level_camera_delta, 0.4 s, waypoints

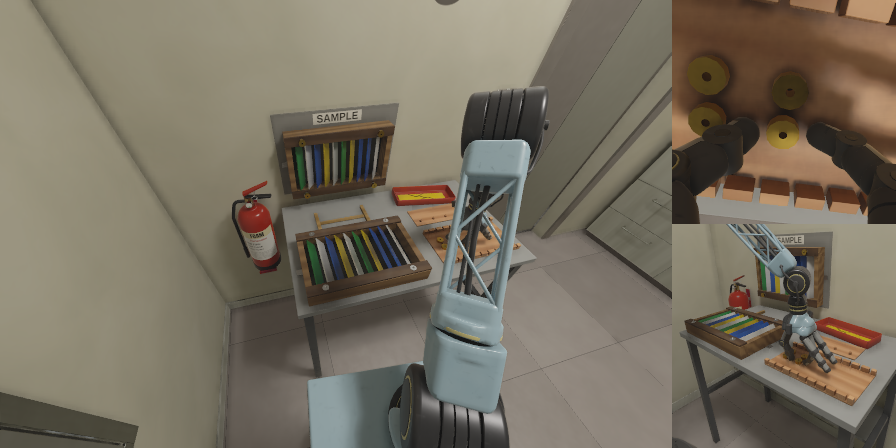R 512 771 679, 0 100 0, 93 0 36, 37, tips 0 -32 176, 30 122 160, 0 29 178, -30 124 158. Base. Camera 795, 0 70 71, 100 0 0

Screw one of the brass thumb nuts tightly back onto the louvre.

R500502500500500500493t500505500i500504496m500497500r500502499 B500500500
